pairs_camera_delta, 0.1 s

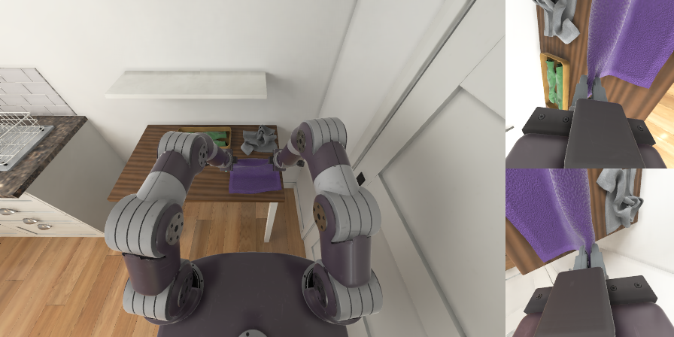R 107 -36 902, -9 0 100, -1 -100 0, 10. L -106 -36 904, 9 2 100, -1 100 -1, 13. Base. Head 0 52. Camera 846, 0 -61 -79

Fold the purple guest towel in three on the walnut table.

R: position x=+0 y=-1 z=+19 rotation rx=+2.9 ry=-0.4 rz=+0.3 grip=-2 | L: position x=+0 y=-1 z=+19 rotation rx=+2.4 ry=+0.4 rz=-0.3 grip=-3 | base forward=+0 left=+0 turn_left=+0.0
